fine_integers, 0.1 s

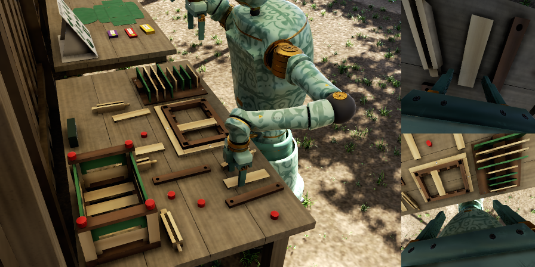R 346 -47 326, 0 0 -100, 0 -100 0, 110. L 389 465 26, 0 0 -100, -1 100 0, 66. Base. Camera 819 1300 869, -28 -76 -59, -94 34 0
34572,-4699,32617,31413,-2,-15,11000,38924,46544,2586,160,-31373,26,6579,0,0,0

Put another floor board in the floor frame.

34561,-4717,32623,31416,-4,-8,11000,38947,46582,831,169,-31393,24,6579,2,0,0
